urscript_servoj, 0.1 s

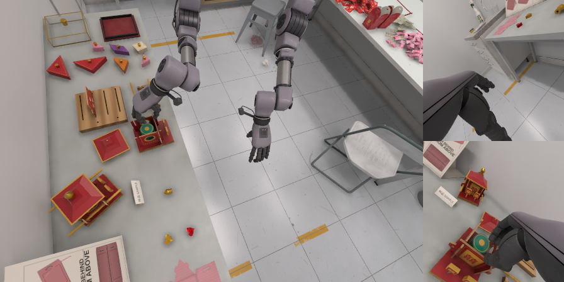R joints 16 8 81 -29 -85 68, 513 -429 925, -2 -3 -100, 33 -94 2, 27, tips 15 27 125, 22 69 125, 5 68 125, -11 40 63, -27 37 57. L joints 31 -16 45 155 41 -162, 610 -13 815, 0 0 -100, -100 0 0, 96, tips 15 12 123, 26 -105 124, 5 -106 125, -16 -106 122, -40 -102 103. Torso joints 568. Base. Camera 916 -295 1570, -41 13 -90, 9 99 10
servoj([0.2786, 0.1367, 1.4205, -0.4981, -1.4759, 1.1938]) # right
rq_move(184) # right
set_thumb([0.015, 0.027, 0.125]) # right
set_index([0.022, 0.069, 0.125]) # right
set_middle([0.005, 0.068, 0.125]) # right
set_ring([-0.011, 0.040, 0.063]) # right
set_little([-0.027, 0.037, 0.057]) # right
servoj([0.5329, -0.2819, 0.7783, 2.7036, 0.7096, -2.8323]) # left
rq_move(0) # left
set_thumb([0.015, 0.012, 0.123]) # left
set_index([0.026, -0.105, 0.124]) # left
set_middle([0.005, -0.106, 0.125]) # left
set_ring([-0.016, -0.106, 0.122]) # left
set_little([-0.040, -0.102, 0.103]) # left
set_torso([0.568])
set_base([0.000, 0.000, 0.0000])

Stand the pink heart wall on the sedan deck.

servoj([0.2097, 0.2720, 1.5034, -0.3565, -1.4973, 1.2040]) # right
rq_move(180) # right
set_thumb([0.015, 0.025, 0.125]) # right
set_index([0.022, 0.068, 0.125]) # right
set_ring([-0.011, 0.040, 0.065]) # right
set_little([-0.027, 0.038, 0.059]) # right
set_base([0.000, 0.000, 0.0001])
